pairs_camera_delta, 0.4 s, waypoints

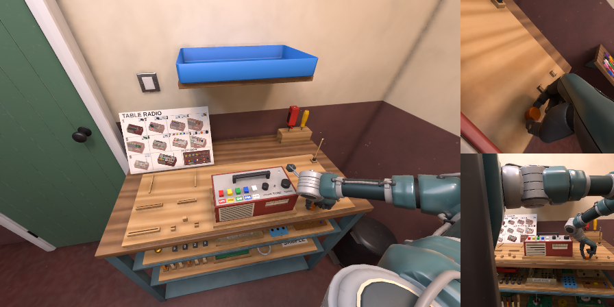R 328 207 681, 0 77 64, 91 -27 32, 10, tips 15 29 125, 15 65 126, 6 43 74, -10 40 66, -22 39 60. Base. Head -31 40. Camera 634, 0 -77 -64

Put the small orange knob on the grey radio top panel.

position x=+1 y=-5 z=-4 grip=-10 thumb thumb_x=+1 thumb_y=+11 thumb_z=-3 index index_x=+1 index_y=-10 index_z=-3 middle middle_x=+0 middle_y=+0 middle_z=-4 ring ring_x=+0 ring_y=+0 ring_z=-5 little little_x=+1 little_y=+0 little_z=-4 | base forward=+0 left=+0 turn_left=+0.0
